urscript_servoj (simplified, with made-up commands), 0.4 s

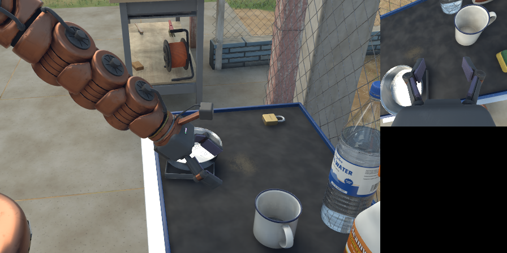R joints -5 3 -8 32 -61 -1 -89, 616 30 1067, 72 -6 -69, -22 -97 -14, 79. Torso joints 589. Camera 476 -572 1578, 12 82 -56, 99 -14 0
servoj([-0.0864, 0.0464, -0.1313, 0.5570, -1.0609, -0.0125, -1.5570])
rq_move(45)
set_torso([0.589])

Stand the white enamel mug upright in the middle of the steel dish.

servoj([-0.0475, 0.0997, -0.1157, 0.4984, -1.0599, 0.0823, -1.5633])
rq_move(0)
